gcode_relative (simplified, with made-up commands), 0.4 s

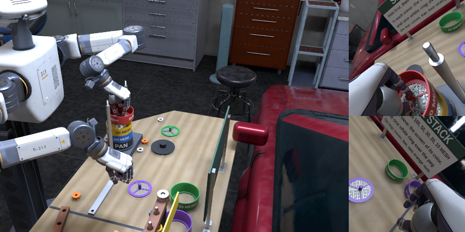R 502 -342 153, 0 0 -100, 98 20 0, 11, tips 15 28 125, 15 66 125, 6 43 74, -10 40 66, -21 39 60. L 406 10 182, 1 0 -100, -100 -4 -1, 1, tips 14 -33 124, 16 -54 126, 7 -45 63, -10 -43 56, -22 -42 50. Base. Camera 766 -1144 917, -10 84 -53, 99 14 3

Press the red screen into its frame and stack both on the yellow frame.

T2 G91 G1 X-8.3 Y0.3 Z-2.0 A-0.2 B0.1 C-0.3 S0.0
